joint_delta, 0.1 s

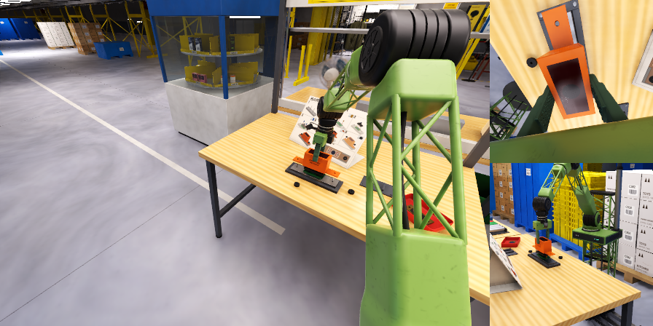R joints -13 39 89 0 52 -60, 899 189 126, 0 0 -100, 95 -30 0, 58. Torso joints 608. Base. Camera 22 226 666, 76 29 -58, 35 -93 0

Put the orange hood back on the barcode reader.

R500504504500493500492 B500500500
